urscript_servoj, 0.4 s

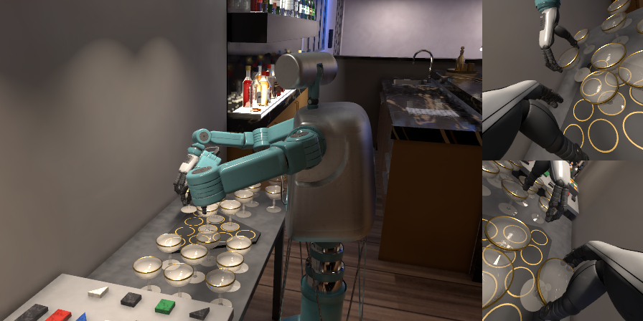R joints 67 23 -55 74 75 -69 -35, 581 -77 149, 1 0 -100, 32 95 0, 80, tips 15 0 125, 21 96 126, 4 95 125. L joints 84 44 -91 120 46 -61 52, 476 101 158, 0 1 -100, -84 54 1, 96, tips 15 9 124, 21 -103 125, 4 -103 125. Torso joints 269. Base. Camera -66 1378 783, 26 -91 -31, -96 -28 1
servoj([1.1755, 0.3940, -0.9537, 1.2878, 1.3162, -1.2030, -0.6082]) # right
rq_move(43) # right
set_thumb([0.015, 0.000, 0.125]) # right
set_index([0.021, 0.096, 0.126]) # right
set_middle([0.004, 0.095, 0.125]) # right
servoj([1.4600, 0.7724, -1.5854, 2.0901, 0.8070, -1.0598, 0.9050]) # left
rq_move(0) # left
set_thumb([0.015, 0.009, 0.124]) # left
set_index([0.021, -0.103, 0.125]) # left
set_middle([0.004, -0.103, 0.125]) # left
set_torso([0.269])
set_base([0.000, 0.000, 0.0000])

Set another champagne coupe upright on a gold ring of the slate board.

servoj([1.1433, 0.3703, -0.9822, 1.3612, 1.3050, -1.2069, -0.6025]) # right
rq_move(82) # right
set_thumb([0.015, 0.013, 0.125]) # right
set_index([0.021, 0.088, 0.126]) # right
set_middle([0.004, 0.090, 0.125]) # right
servoj([1.5161, 1.0794, -1.6338, 2.0614, 1.0675, -0.8120, 0.4837]) # left
set_torso([0.268])
